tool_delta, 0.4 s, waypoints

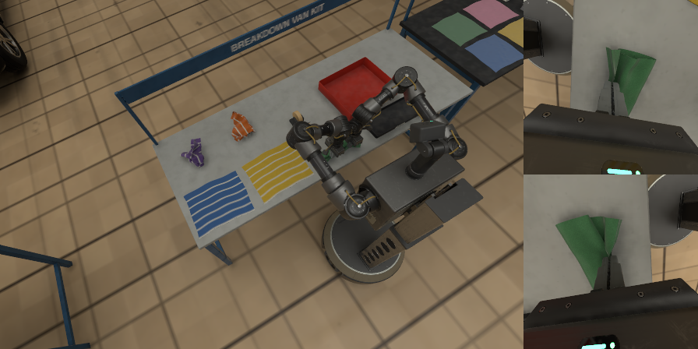R 381 1373 855, 0 100 -1, 46 0 -89, 2. L 277 1373 794, 0 100 0, -51 0 86, 2. Base. Camera 1407, -8 89 45, 100 9 0

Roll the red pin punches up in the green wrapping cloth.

R498486496501500500503 L499513496501500499503 B499500500
